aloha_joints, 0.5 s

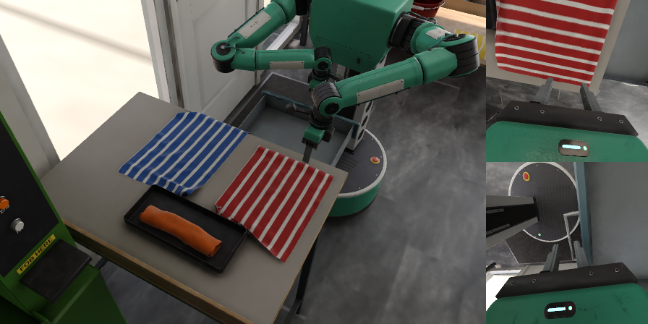R joints 73 17 -98 139 -104 91 26, 237 -29 793, -12 -2 -99, 99 12 -12, 29. L joints 120 28 -125 82 -61 70 -40, 686 174 979, 8 -6 -99, -99 -12 -7, 56. Torso joints 537. Base. Camera 1532 536 1941, -54 -39 -75, -59 81 0
[2.094, 0.482, -2.176, 1.439, -1.065, 1.224, -0.703, 0.51, 1.273, 0.296, -1.704, 2.429, -1.818, 1.596, 0.448, 0.26, 0.537, 0.000, 0.000, 0.000]

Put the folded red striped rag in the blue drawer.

[2.079, 0.497, -2.187, 1.436, -1.076, 1.235, -0.731, 0.51, 1.395, 0.374, -1.545, 2.322, -1.627, 1.630, 0.272, 0.34, 0.537, 0.000, 0.000, 0.000]
